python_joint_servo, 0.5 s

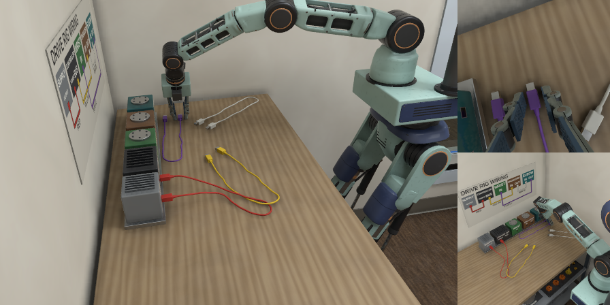R joints 8 74 -15 45 -12 59 89, 684 -275 24, -3 -42 -91, -100 7 0, 28. Torso joints 383. Base. Camera 736 1088 649, -14 -85 -51, -98 19 -3
arm.servo_j([0.133, 1.285, -0.263, 0.784, -0.213, 1.029, 1.546])
arm.gripper.move(0.028)
torso.move(0.383)
base.move(0.000, 0.000, 0.000)

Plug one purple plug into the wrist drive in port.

arm.servo_j([0.134, 1.287, -0.264, 0.779, -0.213, 1.033, 1.544])
arm.gripper.move(0.018)
